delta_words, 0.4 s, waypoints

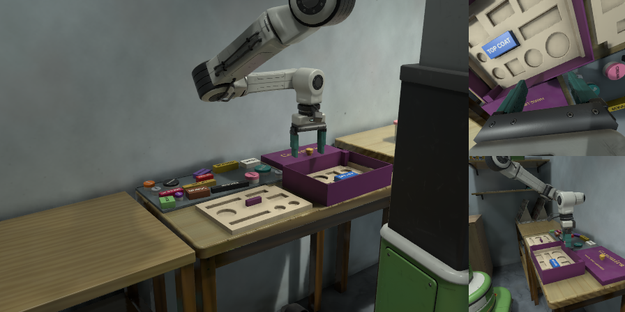R 224 438 1356, 1 100 0, -95 1 -32, 82. Base. Camera 535, -1 31 95, 100 2 0

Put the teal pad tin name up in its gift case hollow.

R left 129 down 6 away 49 cw 15 B500500500
